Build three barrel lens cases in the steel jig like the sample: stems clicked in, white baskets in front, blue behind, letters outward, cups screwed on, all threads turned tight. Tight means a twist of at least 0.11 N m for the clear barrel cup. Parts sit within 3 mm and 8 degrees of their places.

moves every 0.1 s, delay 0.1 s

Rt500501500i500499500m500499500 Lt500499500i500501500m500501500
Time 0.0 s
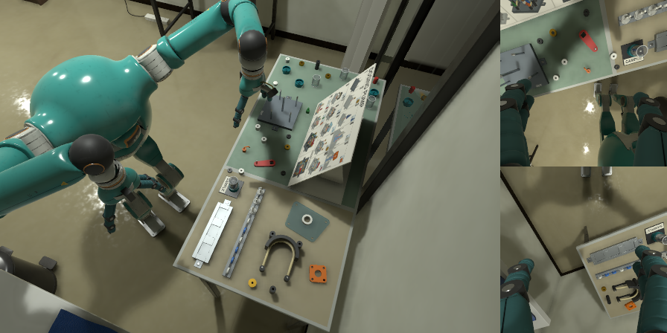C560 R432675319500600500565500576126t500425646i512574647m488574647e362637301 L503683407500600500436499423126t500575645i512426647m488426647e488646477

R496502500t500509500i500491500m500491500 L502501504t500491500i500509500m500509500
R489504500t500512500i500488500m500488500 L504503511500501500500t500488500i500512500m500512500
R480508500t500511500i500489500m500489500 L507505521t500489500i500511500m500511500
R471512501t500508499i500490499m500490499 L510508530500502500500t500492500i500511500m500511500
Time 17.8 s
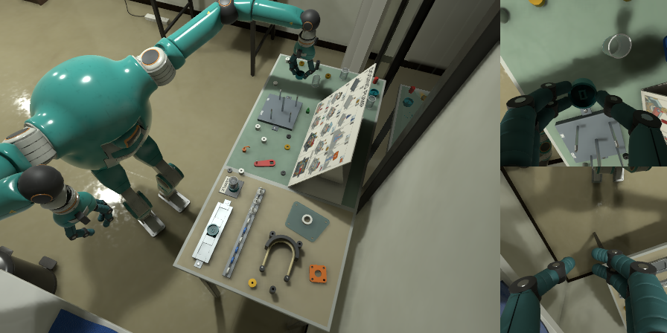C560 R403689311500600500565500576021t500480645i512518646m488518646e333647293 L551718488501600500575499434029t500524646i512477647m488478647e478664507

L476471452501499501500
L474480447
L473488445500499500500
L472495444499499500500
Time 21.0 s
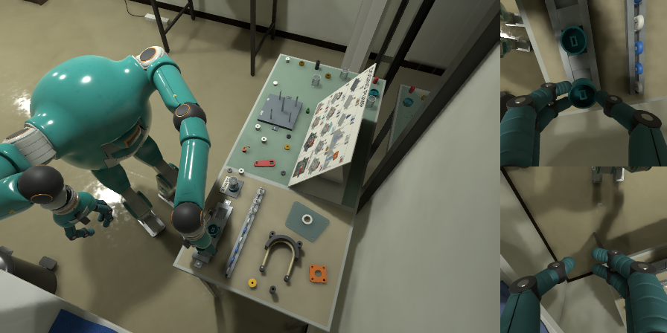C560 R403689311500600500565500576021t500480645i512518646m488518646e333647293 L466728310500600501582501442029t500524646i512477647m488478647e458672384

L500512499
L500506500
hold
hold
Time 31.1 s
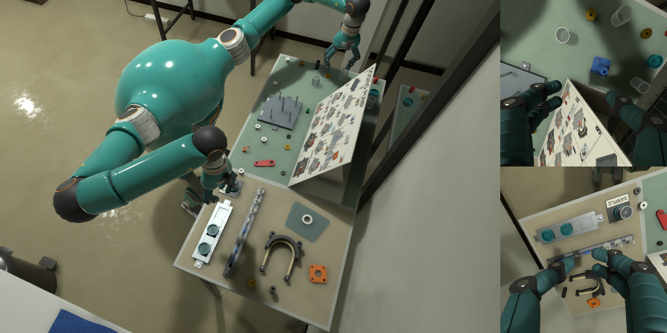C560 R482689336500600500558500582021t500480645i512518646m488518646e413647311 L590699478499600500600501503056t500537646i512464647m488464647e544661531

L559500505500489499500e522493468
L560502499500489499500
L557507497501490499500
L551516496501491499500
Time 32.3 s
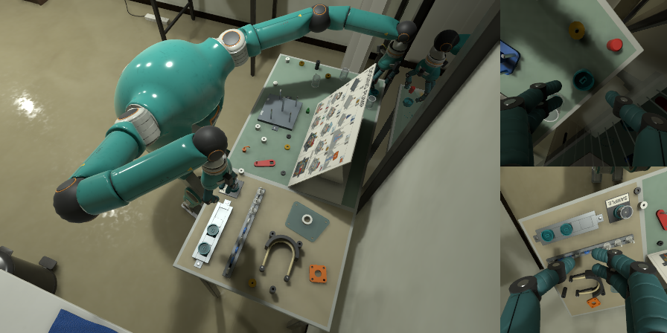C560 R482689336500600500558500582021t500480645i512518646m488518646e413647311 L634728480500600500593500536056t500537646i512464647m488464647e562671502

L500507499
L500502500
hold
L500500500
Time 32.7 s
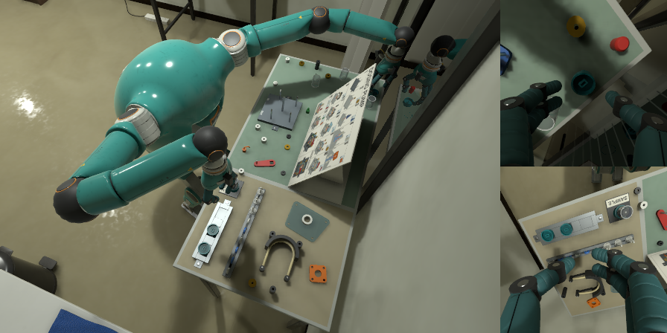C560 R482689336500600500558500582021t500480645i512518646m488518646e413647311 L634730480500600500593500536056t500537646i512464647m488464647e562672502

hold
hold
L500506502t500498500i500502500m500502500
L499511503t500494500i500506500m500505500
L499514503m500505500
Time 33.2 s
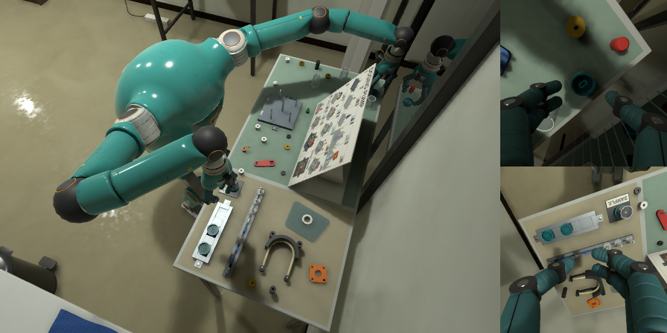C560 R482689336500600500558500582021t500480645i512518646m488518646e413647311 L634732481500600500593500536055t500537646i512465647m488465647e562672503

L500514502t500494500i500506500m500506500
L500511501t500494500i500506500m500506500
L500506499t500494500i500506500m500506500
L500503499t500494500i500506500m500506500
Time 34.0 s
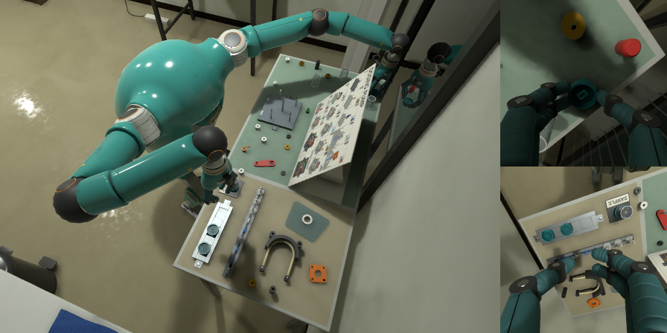C560 R482689336500600500558500582021t500480645i512518646m488518646e413647311 L634738481500600500593500536032t500525647i512476648m488476647e562674503

Lt500488496i500509497m500508497
L500499500t500485495i500511497m500510497
L500492500
L500483501m500510497
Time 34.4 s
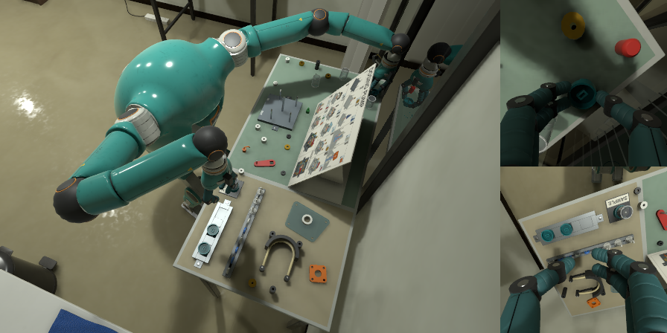C560 R482689336500600500558500582021t500480645i512518646m488518646e413647311 L634736481500600500593500536030t500524645i512476647m488477647e562674503

L499472502i500512496
L497463504
L492456510
L487456516
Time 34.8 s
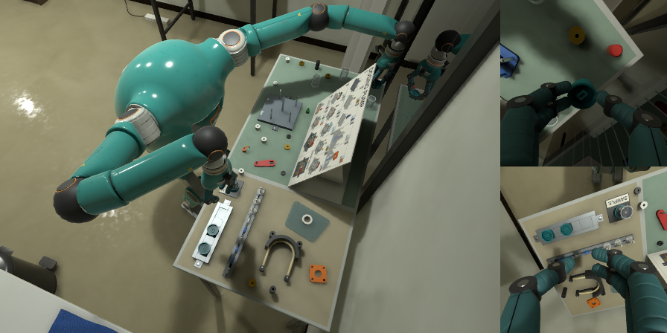C560 R482689336500600500558500582021t500480645i512518646m488518646e413647311 L632721483500600500593500536030t500524645i512477647m488477646e560668505

L481470523
L477487527
L479498526
L483503520
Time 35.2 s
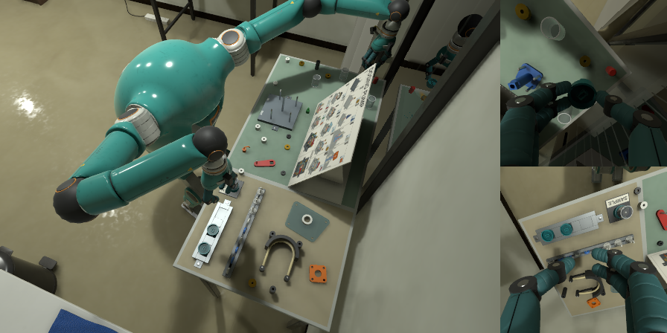C560 R482689336500600500558500582021t500480645i512518646m488518646e413647311 L623713494500600500593500536030t500524645i512477647m488477646e553664519

L490506512
L495507506
L498505502
hold
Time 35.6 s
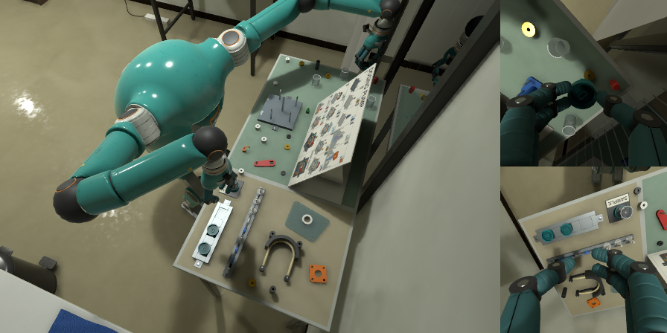C560 R482689336500600500558500582021t500480645i512518646m488518646e413647311 L620716497500600500593500536030t500524645i512477647m488477646e550664524

hold
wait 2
B500497500
B501491499
B502483498
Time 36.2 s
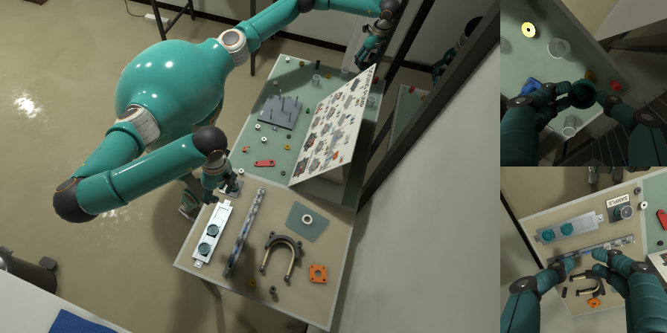C560 R481689335500600500558500582021t500480645i512518646m488518646e412647310 L619716496500600500593500536030t500524645i512477647m488477646e549664522

B503476497
B504474497
B504476498
B503481499
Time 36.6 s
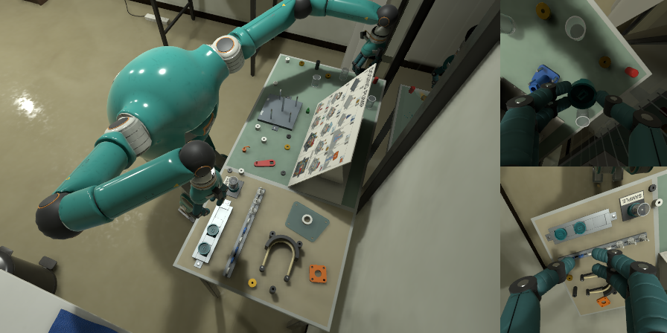C560 R475689324500600500559500581021t500480645i512518646m488518646e406647301 L614715484500600500594500535030t500524645i512477647m488477646e545664512

B501489499
hold
hold
hold
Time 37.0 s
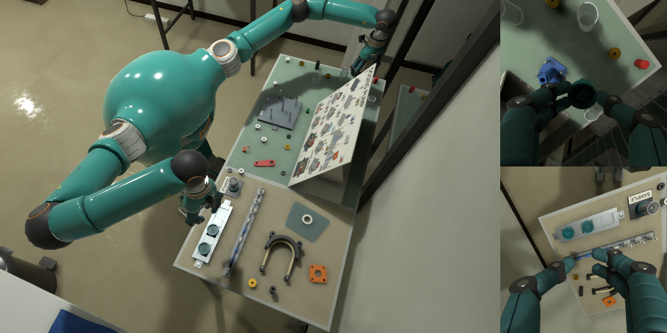C560 R473689322500600500559500581021t500480645i512518646m488518646e405647298 L613716482500600500594500535030t500524645i512477647m488477646e544664509

L500500500
hold
hold
hold
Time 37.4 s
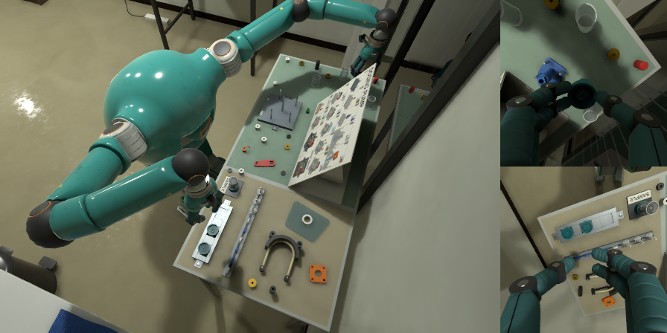C560 R473689322500600500559500581021t500480645i512518646m488518646e405647298 L613716482500600500594500535030t500524645i512477647m488477646e544664509

R502502492 L499494500
R503504482 L495487500
R505507471 L483484499
R507509462 L469486499
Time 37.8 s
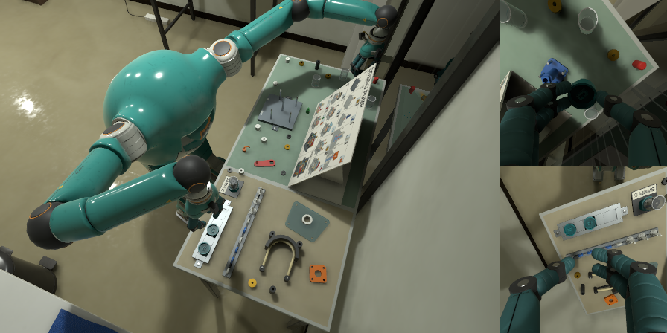C560 R475691314500600500559500581021t500480645i512518646m488518646e404649297 L610711482500600500594500535030t500524645i512477647m488477646e542664512

R509512453 L454490499
R510514449 L444495497
R509515452 L441498488
R508515458e507504498 L441500478500499501500
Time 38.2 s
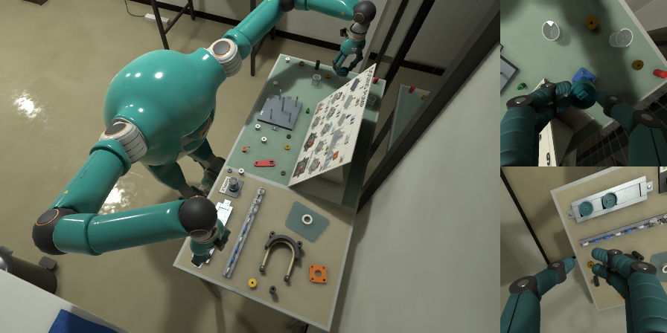C560 R479697294500600501559500581021t500480645i512518646m488518646e406653296 L588708479501600500594499535030t500524645i512477647m488477646e529663525

R507515467e506502499 L445501468
R506514476 L450501461
R503513485 L454501455
R502509493 L458500451499499501500
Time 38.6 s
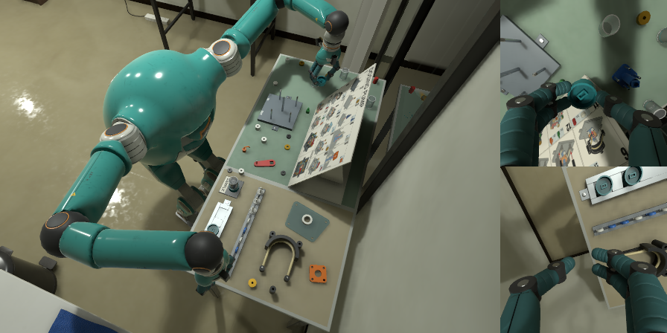C560 R481703282500600500559500581021t500480645i512518646m488518646e409655295 L566709463501600501593499536030t500524645i512477647m488477646e528662526

R501505498 L460500449
L461501449
L462501448e530495463
L462500448499499501500e529491456
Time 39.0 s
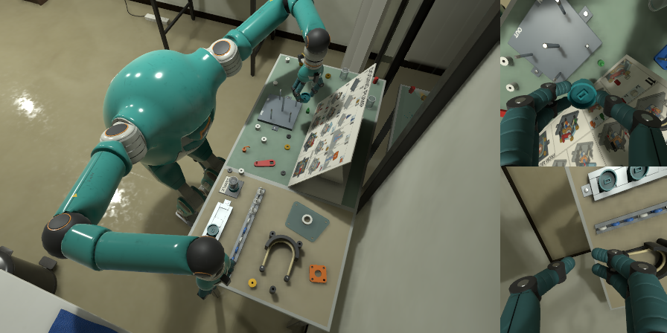C560 R481704282500600500559500581021t500480645i512518646m488518646e409655295 L549709440500600501593499537030t500524645i512477647m488477646e540661513

L462499449e527490451
L462500449e525490445
L463501449e521490440
L463500449499499501500e515490437
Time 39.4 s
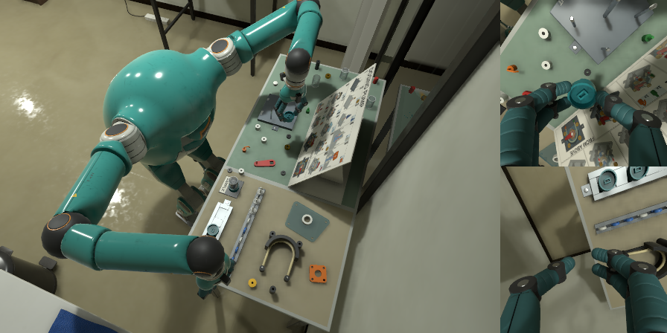C560 R481704282500600500559500581021t500480645i512518646m488518646e409655295 L533709417500600501593499538030t500524645i512477647m488477646e551656489

L463500449e509491434
L463500449e503492433
L463500449e496491434
L463500450500499501500
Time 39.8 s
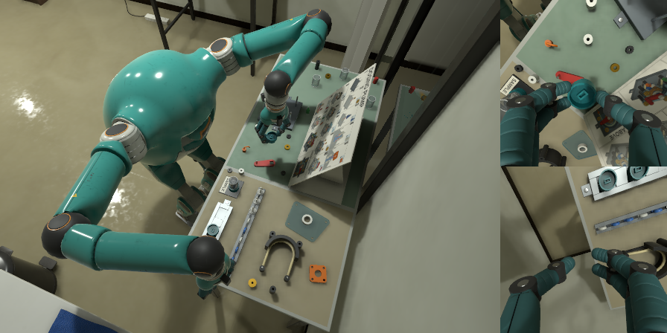C560 R481704282500600500559500581021t500480645i512518646m488518646e409655295 L517709394500600501592500539030t500524645i512477647m488477646e553652460

L462500449
L463500449499499500500
L463500449
L463500449
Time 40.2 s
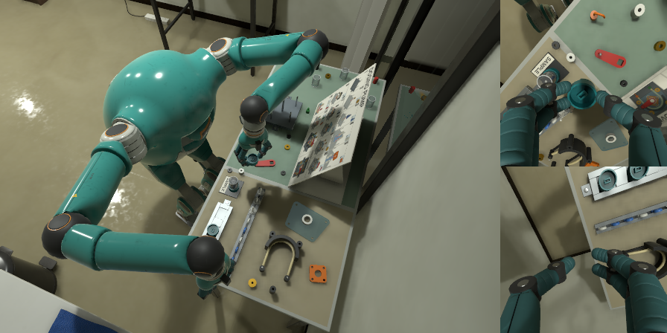C560 R481704282500600500559500581021t500480645i512518646m488518646e409655295 L500709371500600501592500540030t500524645i512477647m488477646e544650432

L462500448
L463502449
L467512454
L471523460
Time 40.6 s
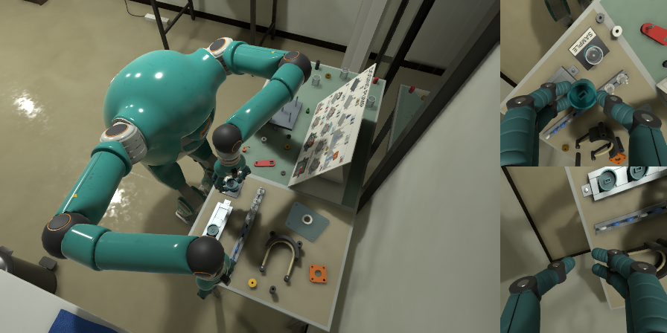C560 R481704282500600500559500581021t500480645i512518646m488518646e409655295 L485711349500600501592500540030t500524645i512477647m488477646e529652410

R500500500 L479532471499499501500
L488536483
L495533492
L498527497
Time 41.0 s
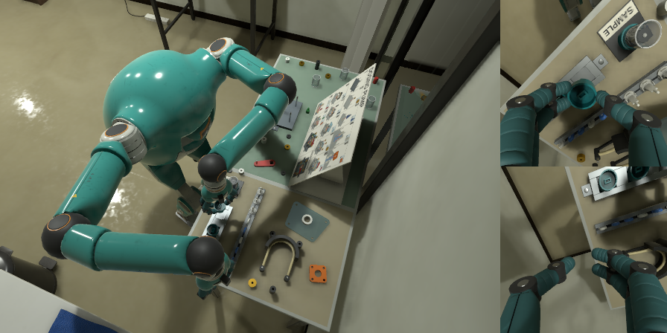C560 R481704282500600500559500581021t500480645i512518646m488518646e409655295 L478725340499600501591500541030t500524645i512477647m488477646e522660401

L500519499
L500512500
L500506500
hold
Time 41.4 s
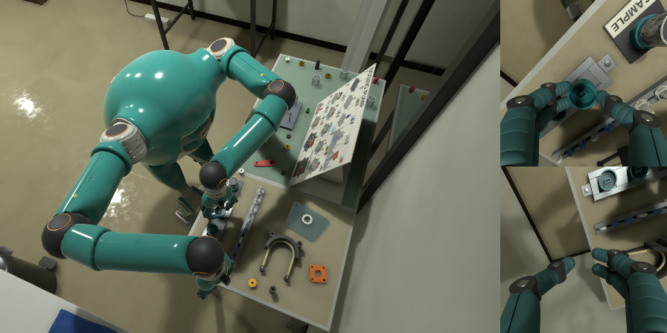C560 R481704282500600500559500581021t500480645i512518646m488518646e409655295 L478731340499600500591500541030t500524645i512477647m488477646e522664400

hold
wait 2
L501501501499500501500
L501503501499500502500
L501505502499501503500
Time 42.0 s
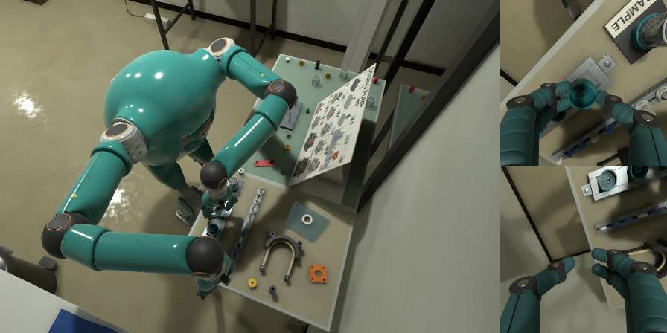C560 R481704282500600500559500581021t500480645i512518646m488518646e409655295 L478732340498600499591502541030t500524645i512477647m488477646e524664401

L501505502498501504500
L501504502498500504500
L501504501499500503500
L500503501499501502500
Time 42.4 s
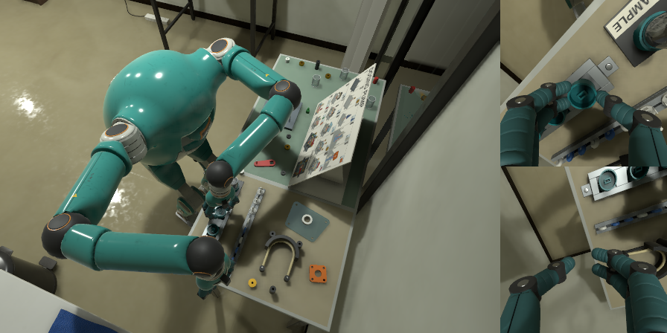C560 R481704282500600500559500581021t500480645i512518646m488518646e409655295 L479734341493600497591508540030t500524645i512477647m488477646e527666403

L500503501
L501503500500500501500e501499501
L501504500
L501502500500500501500
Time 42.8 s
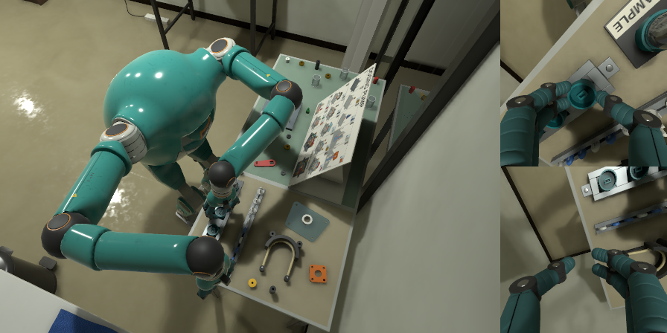C560 R481704282500600500559500581021t500480645i512518646m488518646e409655295 L479735341491600496591509540030t500524645i512477647m488477646e528666403

L502502501
L503501501500500500500
L502501501500500499500
L501501500501500496500
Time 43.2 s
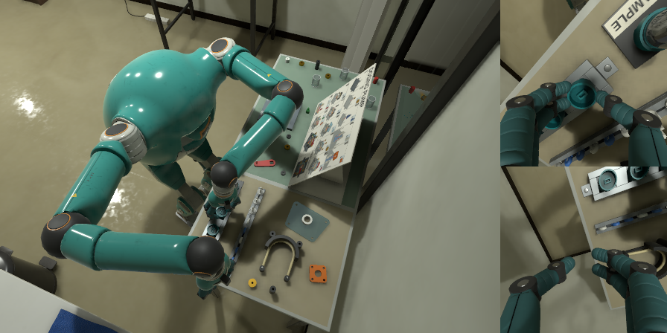C560 R481704282500600500559500581021t500480645i512518646m488518646e409655295 L479736341491600496591510540030t500523645i512477646m488477646e528667404

L500502500502500493500
L499502499502499493500
L498503499502499494500
L499502499501500496500
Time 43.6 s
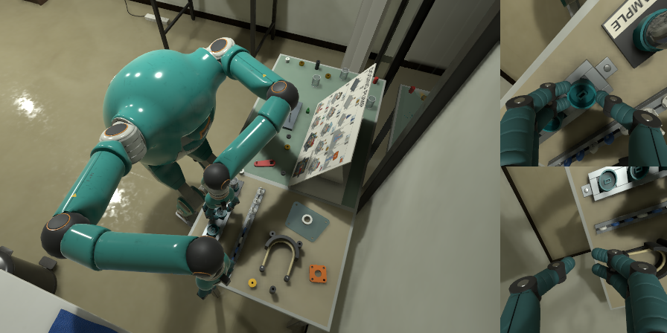C560 R481704282500600500559500581021t500480645i512518646m488518646e409655295 L479736341500600499591500541030t500523645i512476646m488477646e524665401

L499502500
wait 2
L500501500t500493498i500506499m500505499
Lt500499500i500500501m500501500
Lt500501500i500498500m500498500
L500501500t500502500i500497500m500497500
Lt500503500i500496500m500496500
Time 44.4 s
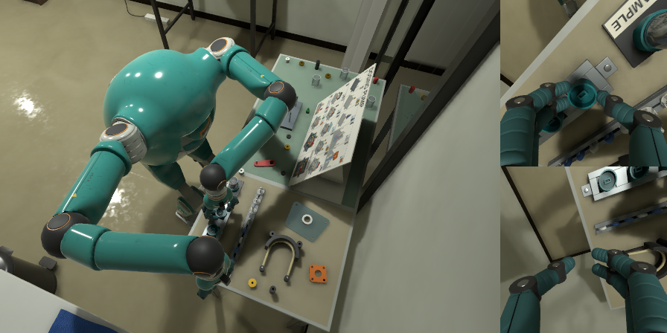C560 R481704282500600500559500581021t500480645i512518646m488518646e409655295 L479736341501600499592499540034t500526646i512475646m488475646e523665400

L500498500t500506500i500494500m500495500
L500492500t500506500i500494500m500494500
R500500501 L500483500t500504500i500497500m500497500
R503502507500499500500 L502472503t500501500
R506504516500497500500 L506465509
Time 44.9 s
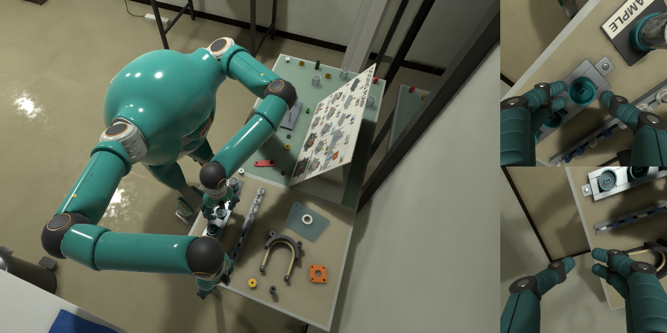C560 R481704282500600500559500581021t500480645i512518646m488518646e409655295 L479731341501600499592499540045t500531646i512469646m488469646e523661402

R510506526500494500500 L515462521
R514507535501491500500 L523463532500501500500
R518509543501487500500 L530471541
R520511549501483500500e521497502 L533480547
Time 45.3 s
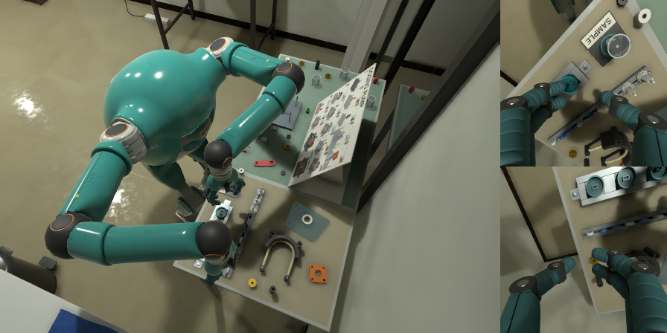C560 R486707295500600500549500587021t500480645i512518646m488518646e413655295 L486715352501600499592499539045t500531646i512469646m488470646e533652415

R520512550501480501500e527495504 L535488550501501500500
R520511550501478501500e530498504 L536494551
R520511550502477501500e531499505 L535498551501501501500
R520512549502477501500e533499507 L535500551501501501500
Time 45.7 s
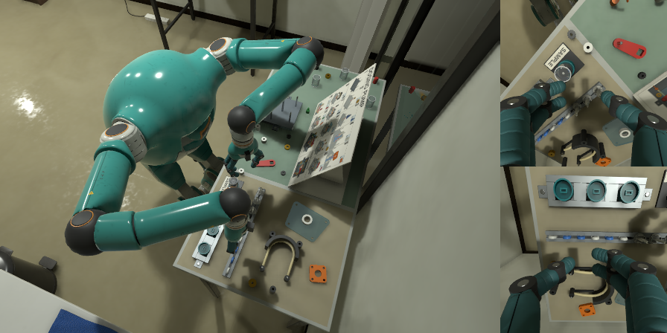C560 R495712317499600501520499598021t500480645i512518646m488518646e426653297 L501710374501600499592499538045t500531646i512469646m488470646e547650438

R520511549501477501500e536501509 L535501551501501500500
R520511550501478501500e539501512 L535501550501501500500
R520512548502480501500e539501515 L534502548
R519513546501481501500 L532503545501501500500
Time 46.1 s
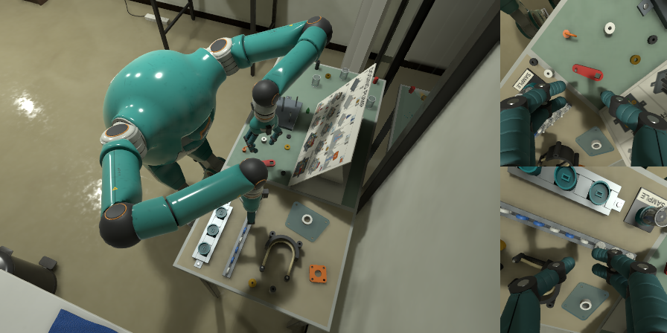C560 R504717339496600502486497599021t500480645i512518646m488518646e443653303 L516710397500600499593500537045t500531646i512469646m488470646e554653466

R517514542501484500500 L528504540
R515513537501488500500 L523505534
R511513528501492500500 L518507526
R508513521500495500500e518503512 L514507520
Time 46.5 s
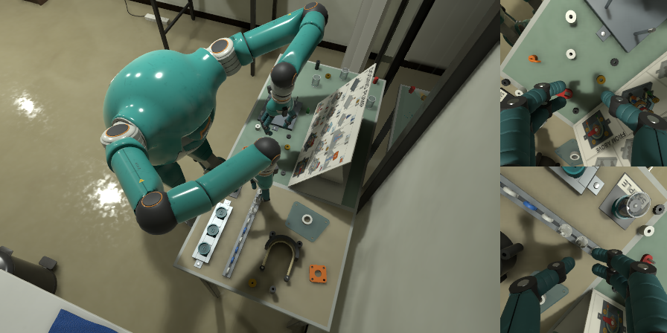C560 R511723357494600502465496593021t500480645i512518646m488518646e457657310 L528712414500600499593500536045t500531646i512469646m488470646e552657486

R505512513500497500500 L509507513
R503509507 L505507506
R501506502 L502505502
hold
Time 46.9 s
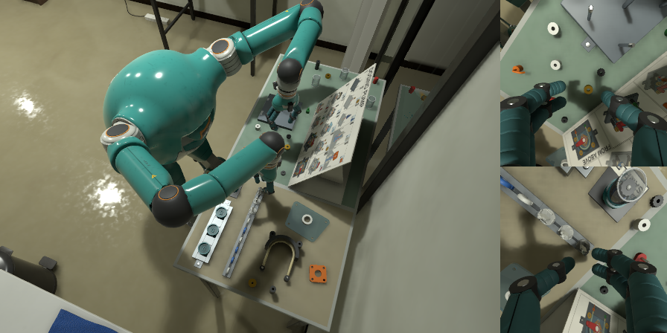C560 R512728362494600502461496592021t500480645i512518646m488518646e461658313 L531715419500600499593500536045t500531646i512469646m488470646e551659491

hold
hold
hold
R499506500t500505500i500496500m500496500
R499512500500499500500
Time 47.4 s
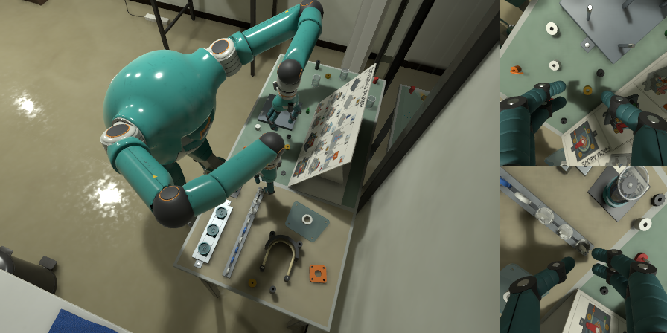C560 R512728362494600502461496592021t500480645i512518646m488518646e461658312 L531716419500600499593500536045t500531646i512469646m488470646e551659491

R499515500t500505500
R500515500t500505500i500496500m500496500
R500511500t500505500i500496500m500496500
R500507500t500505500
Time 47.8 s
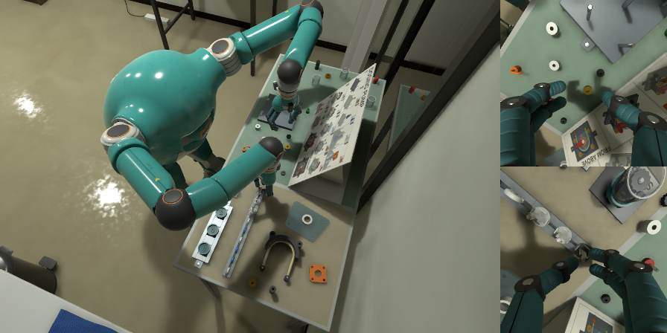C560 R512734362494600502460496592010t500487645i512514646m488514646e462661312 L531716419500600499593500536045t500531646i512469646m488470646e551659491

Rt500505500i500496500m500496500
Rt500505500i500496500m500496500
Rt500504500i500496500m500496500
Rt500503500i500496500m500496500
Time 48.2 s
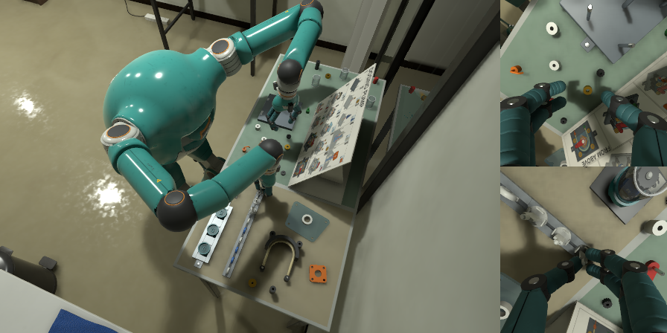C560 R512736362494600502460496592000t500493645i512509646m488509646e462662312 L531716419500600499593500536045t500531646i512469646m488470646e551659491

Ri500496500m500496500
Ri500499500m500501500
R500499500t500503498i500499499m500500499
R500494500
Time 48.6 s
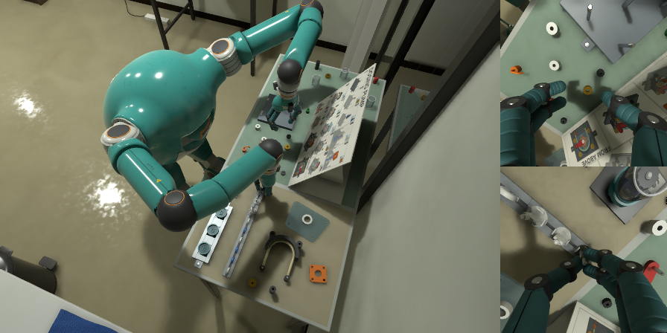C560 R512736362494600502460496592000t500494646i512508647m488507646e462662312 L531716419500600499593500536045t500531646i512469646m488470646e551659491

R500487500t500504499i500497499m500498500
R499478500i500496499e495486501
R496469498e491482500
R489462493e483479496
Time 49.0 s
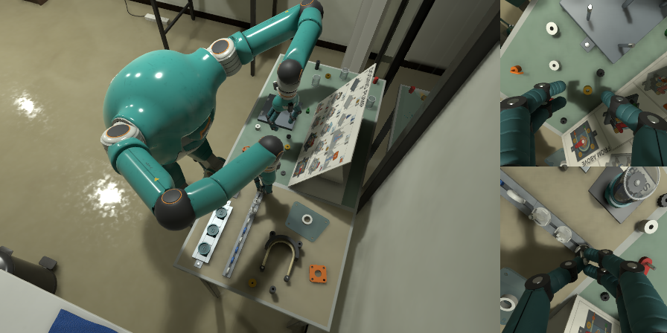C560 R512728362495600502460496592000t500495646i512508647m488506646e459657312 L531715419500600499593500536045t500531646i512469646m488470646e551659491

R479461488
R466474479
R456491472
R453500471e450501476
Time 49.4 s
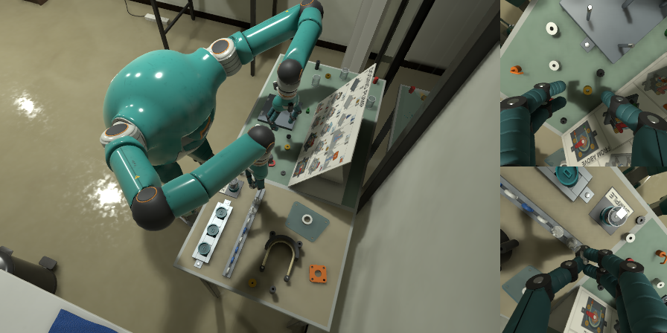C560 R500715355495600502460496592000t500495646i512508647m488506646e444652304 L531716419500600499593500536045t500531646i512469646m488470646e551659491

R457503474e452501481
R467511480
R476520485
R487524491
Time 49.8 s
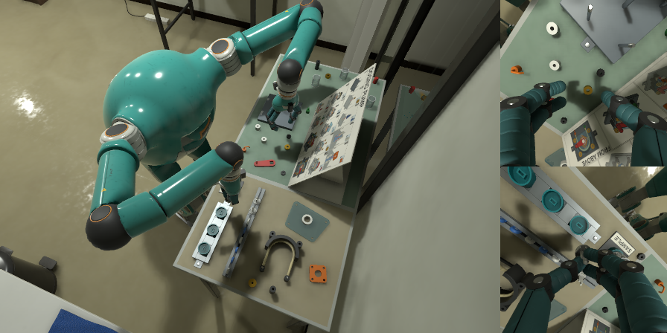C560 R484718344495600502460496592000t500495646i512508647m488506646e427654297 L531715419500600499593500536045t500531646i512469646m488470646e551659491

R494522496
R498516499
R500510500
R500505500
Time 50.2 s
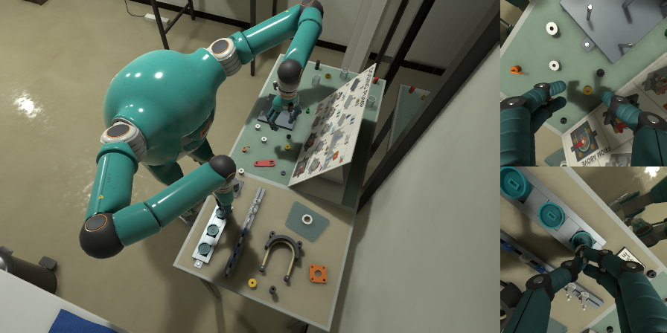C560 R481727343494600502460496592000t500495646i512508647m488506646e427658296 L531716419500600499593500536045t500531646i512469646m488470646e551659491

R500502500
hold
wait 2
R499502499
R498505498501500501500
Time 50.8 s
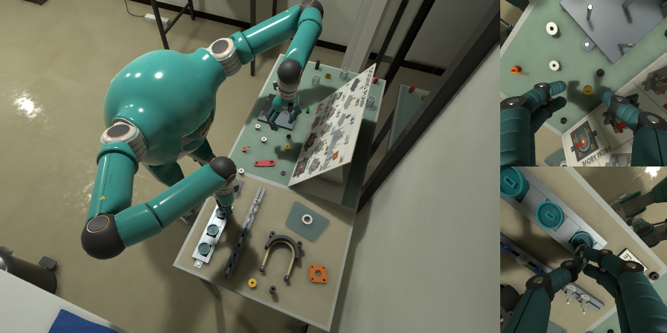C560 R481728343494600502460496592000t500495646i512508647m488506646e427658296 L531716419500600499593500536045t500531646i512469646m488470646e551659491

R497506498502501502500
R497505498
R498504498501500501500
R498503499
